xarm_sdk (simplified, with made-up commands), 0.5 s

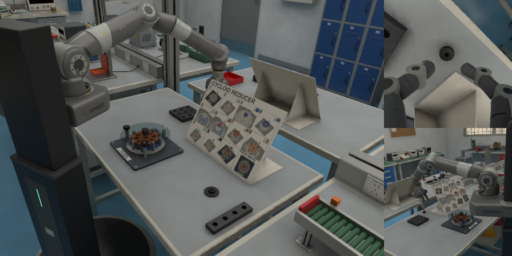R 650 -306 69, -12 -3 -99, 22 -98 0, 40, tips 0 -32 175, 30 124 157, 0 30 178, -30 125 157. Base. Camera -613 -852 722, 77 41 -48, 48 -88 2
arm.set_servo_cartesian([650.4, -305.5, 69.1, -180.0, 7.1, 12.7])
arm.set_gripper_position(221)
arm.move_thumb(0.0, -32.4, 175.5)
arm.move_index(30.3, 124.3, 157.0)
arm.move_middle(0.0, 30.4, 177.8)
arm.move_ring(-30.3, 124.7, 156.8)
base.move(0.0, 0.0, 0.0)

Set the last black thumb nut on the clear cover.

arm.set_servo_cartesian([650.3, -304.6, 58.9, -180.0, 7.1, 12.7])
arm.set_gripper_position(220)
arm.move_thumb(0.0, -32.6, 175.4)
arm.move_index(30.3, 123.9, 157.8)
arm.move_middle(0.0, 30.5, 177.8)
arm.move_ring(-30.3, 124.2, 157.1)
base.move(0.2, 0.0, 0.0)
